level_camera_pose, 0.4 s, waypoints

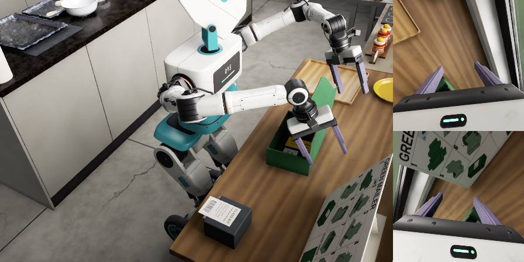R 345 859 888, 43 90 -8, -90 43 6, 98. L 532 859 1235, 30 90 -31, 55 -44 -72, 98. Base. Camera 1869, -5 63 77, 100 8 0
R586715472543590492410543506098 L633715559530590469555456428098 B500500500

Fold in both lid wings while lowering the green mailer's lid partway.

R588715474543590492410544506098 L632715556531590468555456428098
